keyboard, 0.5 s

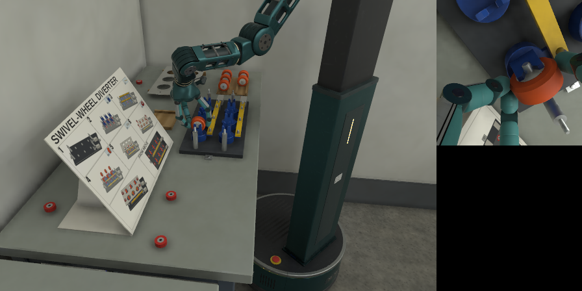R -91 560 997, 12 99 -4, 36 -8 -93, 33, tips 0 -7 152, 51 29 154, -8 5 152. Base. Camera 632, 0 55 84, 100 -1 0

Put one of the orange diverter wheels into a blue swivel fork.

> f3 z3 thumb 0 -9 2 index 12 7 0 middle -4 3 2
